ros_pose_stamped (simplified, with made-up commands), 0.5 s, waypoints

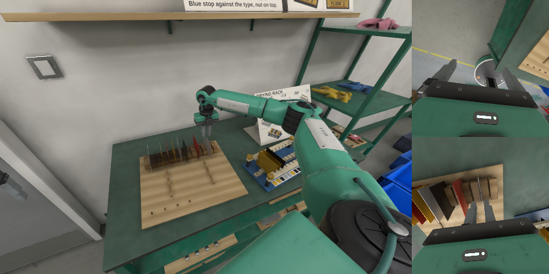R 679 -390 131, 0 0 -100, -21 -98 0, 18. L 553 288 264, 0 0 -100, 0 -100 0, 110. Base. Head -32 38. Camera 129 -46 623, 67 -41 -62, -53 -85 0
right_pose: {position: {x: 0.6790, y: -0.3898, z: 0.1308}, orientation: {x: 0.994, y: -0.108, z: 0.001, w: 0.001}}
right_gripper: {position: 0.0180}
left_pose: {position: {x: 0.5529, y: 0.2881, z: 0.2636}, orientation: {x: 1.000, y: 0.000, z: -0.001, w: 0.000}}
left_gripper: {position: 0.1100}
base: {forward: 0.0000, left: 0.0000, turn_left: 0.000}
head: {pan: -0.555, tilt: 0.667}

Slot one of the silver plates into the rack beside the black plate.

right_pose: {position: {x: 0.6804, y: -0.3907, z: 0.0930}, orientation: {x: 0.994, y: -0.108, z: 0.002, w: 0.000}}
left_pose: {position: {x: 0.5531, y: 0.2881, z: 0.2634}, orientation: {x: 1.000, y: 0.000, z: 0.000, w: 0.000}}
